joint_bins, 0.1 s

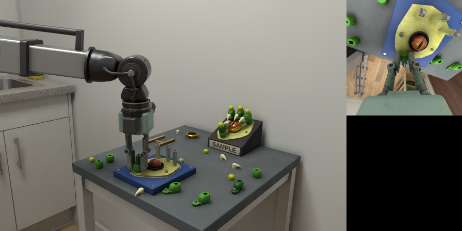R joints 52 84 120 111 0 -83 -79, 478 -539 47, 1 0 -100, 46 -89 1, 20. Torso joints 709. Base. Camera 1 -1083 366, 72 64 -27, 67 -74 1

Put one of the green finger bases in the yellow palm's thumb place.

128 128 128 128 128 128 128 94 128 128 128 128
